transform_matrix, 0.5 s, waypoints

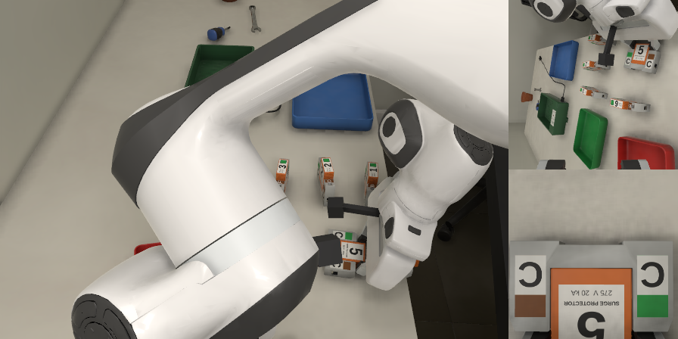R 404 115 17, 40 4 -91, 9 -100 0, 50. L 525 334 259, -19 -86 -47, -27 51 -82, 34. Camera 426 741 717, 20 -73 -65, -96 -27 0
right matrix: 0.911 0.094 0.402 0.404 0.086 -0.996 0.040 0.115 0.404 -0.002 -0.915 0.017; gripper: 0.050
left matrix: -0.943 -0.273 -0.190 0.525 0.028 0.506 -0.862 0.334 0.332 -0.818 -0.469 0.259; gripper: 0.034

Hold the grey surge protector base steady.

right matrix: 0.910 0.094 0.404 0.404 0.085 -0.996 0.039 0.118 0.406 -0.001 -0.914 0.032; gripper: 0.034
left matrix: -0.942 -0.275 -0.189 0.525 0.026 0.505 -0.863 0.334 0.333 -0.818 -0.469 0.259
